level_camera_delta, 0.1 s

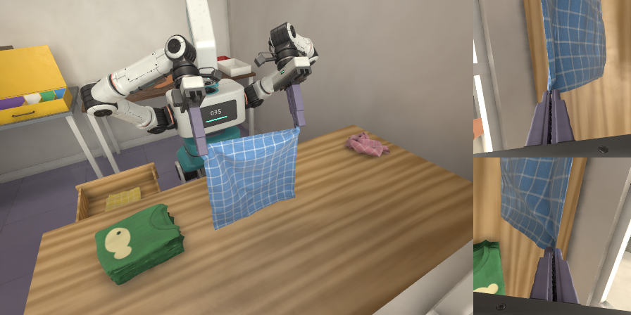R -104 319 475, 17 78 -60, 36 -61 -71, 2. L 163 320 597, 14 78 -61, -37 61 70, 2. Base. Camera 1450, -3 59 81, 100 6 0

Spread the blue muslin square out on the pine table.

R516499462495499498498 L518499463495500498498 B500500500
